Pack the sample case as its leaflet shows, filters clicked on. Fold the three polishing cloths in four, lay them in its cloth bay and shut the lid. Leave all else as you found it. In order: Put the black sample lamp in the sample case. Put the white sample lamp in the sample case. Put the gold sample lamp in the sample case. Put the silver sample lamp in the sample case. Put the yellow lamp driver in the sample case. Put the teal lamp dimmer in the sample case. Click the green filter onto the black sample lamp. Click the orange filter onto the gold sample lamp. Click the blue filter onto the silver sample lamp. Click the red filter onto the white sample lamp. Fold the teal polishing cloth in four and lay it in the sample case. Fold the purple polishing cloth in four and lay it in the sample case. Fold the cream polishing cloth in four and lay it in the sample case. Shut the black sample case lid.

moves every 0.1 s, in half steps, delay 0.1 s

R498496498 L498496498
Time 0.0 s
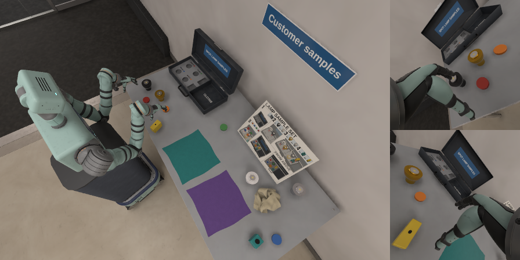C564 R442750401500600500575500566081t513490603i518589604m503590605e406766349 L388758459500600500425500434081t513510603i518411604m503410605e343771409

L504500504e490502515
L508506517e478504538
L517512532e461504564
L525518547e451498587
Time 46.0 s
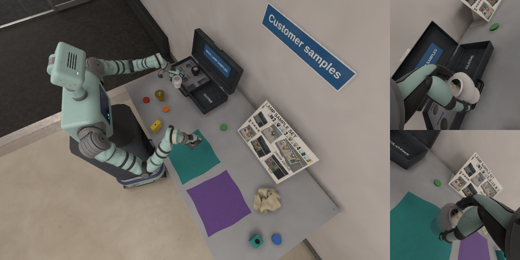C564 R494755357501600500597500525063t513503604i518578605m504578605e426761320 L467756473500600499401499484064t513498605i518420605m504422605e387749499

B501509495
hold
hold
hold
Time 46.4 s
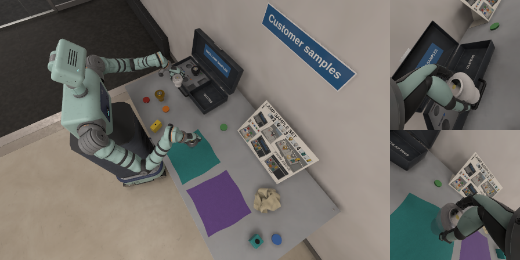C564 R493755358501600500597499524063t513503604i518578605m504578605e426761321 L468756475500600499401499485064t513498605i518420605m504422605e388749501

L499496510
L501498528500498500500
L505498549500496500500
L505496563500496500500
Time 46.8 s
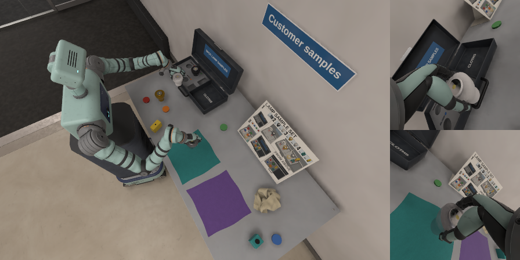C564 R493756358501600500597500524063t513503604i518578605m504578605e426761321 L469756480499600500401499484064t513498605i518420605m504422605e386748503

L507498571500496498500
L508500573500496498500
L510500573502494500500
L512500574502494500500
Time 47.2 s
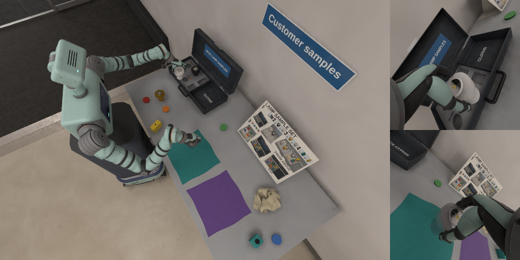C564 R493755358501600500597499524063t513503604i518578605m504578605e426761321 L471756496499600500402499481064t513498605i518420605m504422605e384745507

L514500574500494498500
L514502574500494498500
L517504572502494500500e512490501
L517506570502494500500
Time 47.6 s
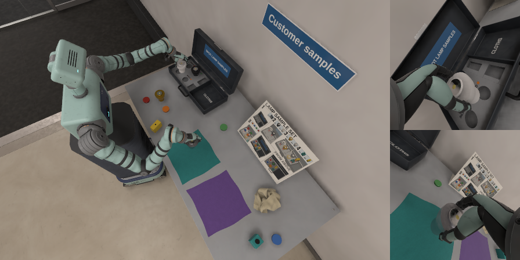C564 R493756358501600500597499524063t513503604i518578605m504578605e426761321 L475758513499600499403499476064t513498605i518420605m504422605e384742508

L519508568502494498500
L521508571502492498500
L525510569502492498500
L525516565502494498500
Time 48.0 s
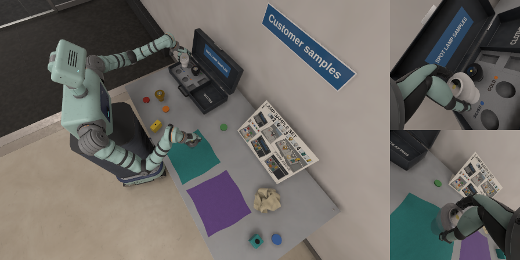C564 R493755358501600500597499524063t513503604i518578605m504578605e426761321 L480761529500600500404500471064t513498605i518420605m504422605e389738509

L526526559
L523538549
L515546528
L505546511
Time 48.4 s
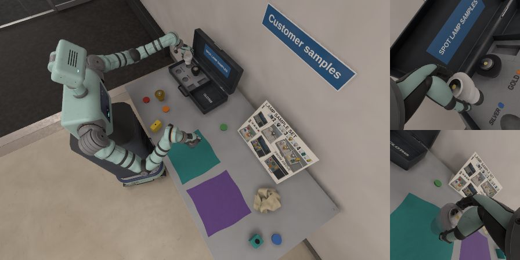C564 R493756358501600500597499524063t513503604i518578605m504578605e426761321 L485769540500600500405500470064t513498605i518420605m504422605e395735507

L500534500
Rt502522499 L498520498
L498508498
hold
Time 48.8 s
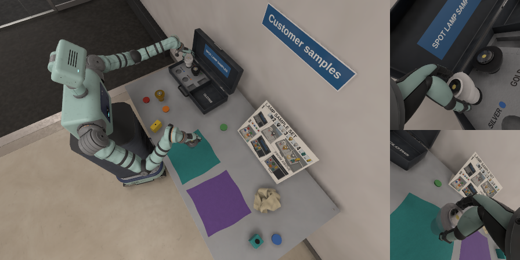C564 R493755358501600500597499524063t513503604i518578605m504578605e426761321 L485775540500600500405500470064t513498605i518420605m504422605e395736506

Lm499508500
hold
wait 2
L498496496
hold
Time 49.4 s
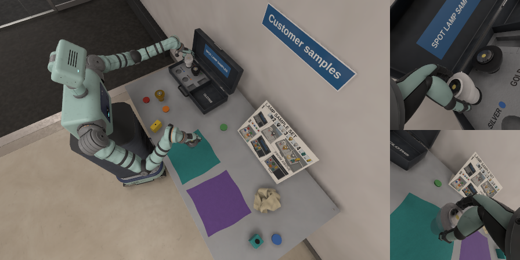C564 R493755358501600500597499524063t513503604i518578605m504578605e426761321 L485775540500600500405500470064t513498605i518420605m503422606e395736505

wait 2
L496496498
L496498498
L496502500
L496506500
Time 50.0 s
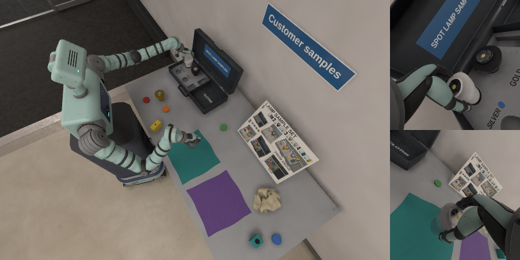C564 R493755358501600500597499524063t513503604i518578605m504578605e426761321 L485776540500600500405500470064t513498605i518420605m503422606e395736505

L496508498
L498508498
L498506498
L498506498500500500500
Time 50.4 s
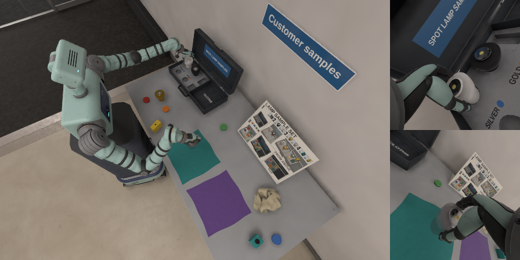C564 R493756358501600500597500524063t513503604i518578605m504578605e426761321 L485779540500600500405500470064t513498605i518420605m503422606e395737505

L496508498
L496506500
L498506500
L498506498
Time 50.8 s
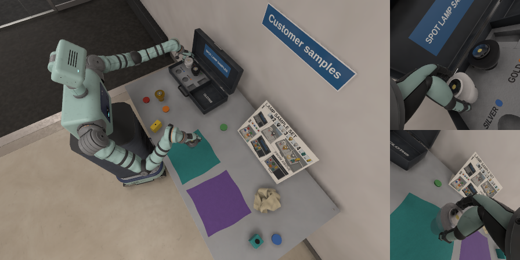C564 R493756358501600500597499524063t513503604i518578605m504578605e426761321 L485781540500600500405500470064t513498605i518420605m503422606e395737504

Rt500522499 L496506498
L496506498
L498502498
L498500498t500479499i500516501
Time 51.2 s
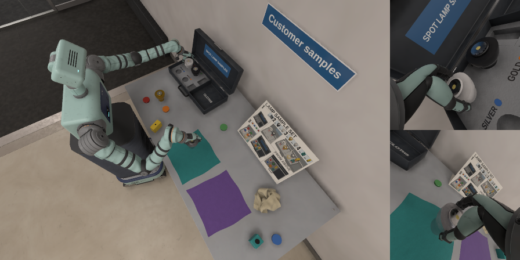C564 R493755358501600500597499524063t513503604i518578605m504578605e426761321 L485783540500600500405500470064t513498605i518420605m502422606e396738504

hold
hold
Lt500485500i500511501m501505500
Lt500496500i500503500m500502500
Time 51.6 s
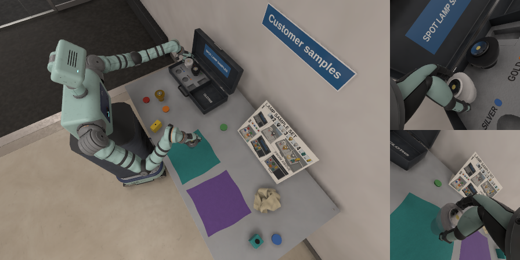C564 R493756358501600500597499524063t513503604i518578605m504578605e426761321 L485783540500600500405500470065t512498604i518420605m503422606e396738504

Lt501501500i500499500m500499500
Lt501501500i500498500m500499500
Lt501501500i500498500m500498500
Lt500502500i500498500m500497500
Lt500507500i500495499m500494500
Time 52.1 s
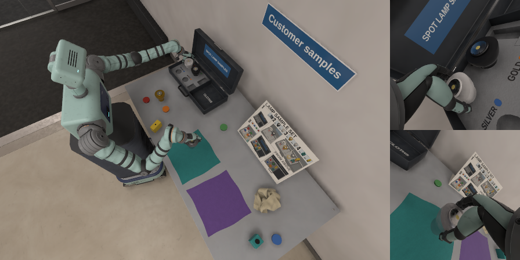C564 R493756358501600500597500524063t513503604i518578605m504578605e426761321 L485783540500600500405500470069t512500604i518417605m503420606e396738504

Lt500510499i500493499m500492500
Lt501507499i500495499m501493500
hold
Li500501501
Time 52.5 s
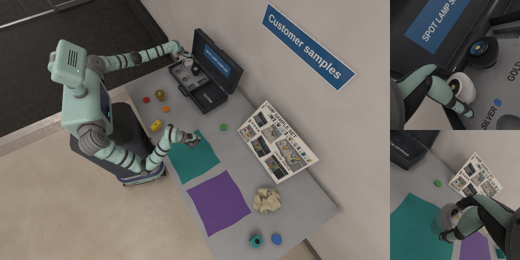C564 R493755358501600500597499524063t513503604i518578605m504578605e426761321 L485783540500600500405500470081t512509604i518410604m503412606e396738504

hold
hold
hold
hold
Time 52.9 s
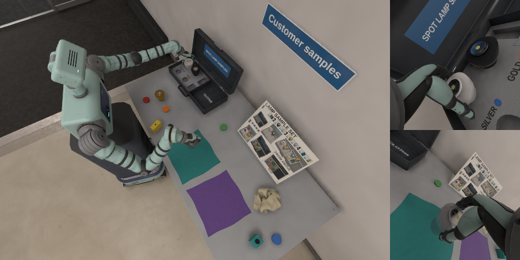C564 R493756358501600500597500524063t513503604i518578605m504578605e426761321 L485783540500600500405500470081t513510603i518413605m503411606e396738504

hold
Li499499499
hold
Li500498499
Rt502521499i498483500
L496498498
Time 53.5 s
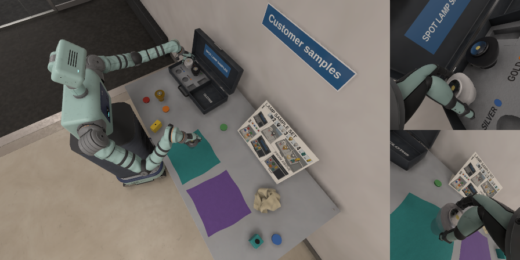C564 R493756358501600500597499524063t513503604i518578605m504578605e426761321 L485783540500600500405500470081t513510603i517413605m503411606e396738504

Li500497499
hold
Li500497499
hold
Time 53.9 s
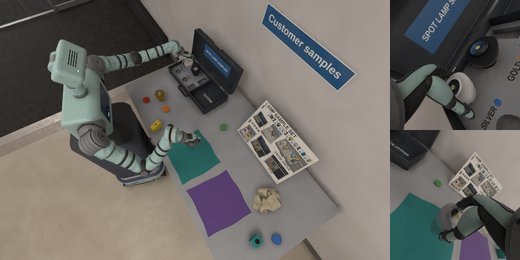C564 R493755358501600500597499524063t514503604i517578605m503578605e426761321 L485784540500600500405500470081t513510603i518410604m503411606e396738504

Li500501500
hold
hold
Rt500521499i500483500
hold
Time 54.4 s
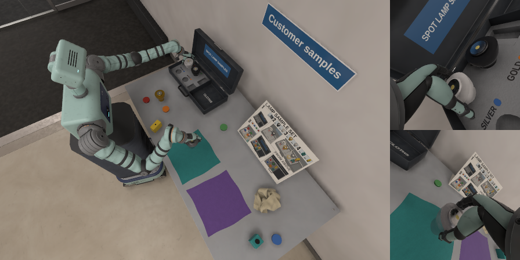C564 R493756358501600500597499524063t514503604i517578605m504578605e426761321 L485784540500600500405500470081t513510603i518412604m503411606e396738504

hold
L498480498
L498462498
L494444495t500501500i500499500
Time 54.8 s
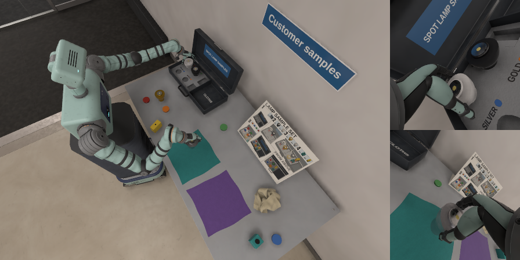C564 R493756358501600500597500524063t513503604i517578605m504578605e426761321 L485780540500600500405500470081t513510603i518412604m503411606e395737505

L489430489m500499500
L475434467
L459446447
L450462436498500502500m500500499
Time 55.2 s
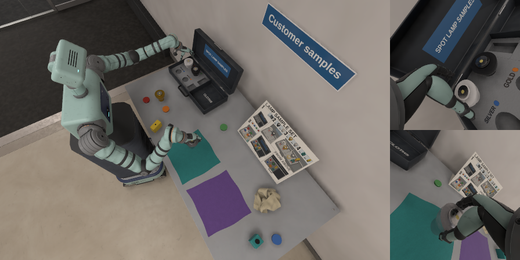C564 R493756358500600500597500524063t513503604i517578605m504578605e426761321 L480767534500600501405501470081t513511603i518411604m503411606e388739508

L449474432
L449486428
L449496426
L450500424
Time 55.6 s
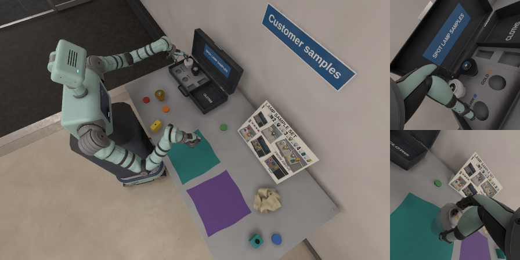C564 R493756358500600500597500524063t513503604i517578605m504578605e426761321 L469764519500600501405500470081t513511603i518411604m503411605e378745509

L450498424
L450498424
L450498424
L450498424
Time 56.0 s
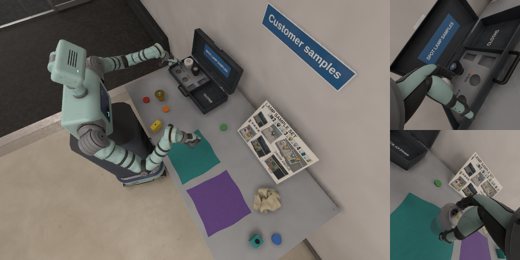C564 R493755358500600500597500524063t513503604i517578605m504578605e426761321 L459764503500600500405500470081t513511603i518411604m503411605e370750509

L452498425e479522486
L452500423
L450498424
L450498424
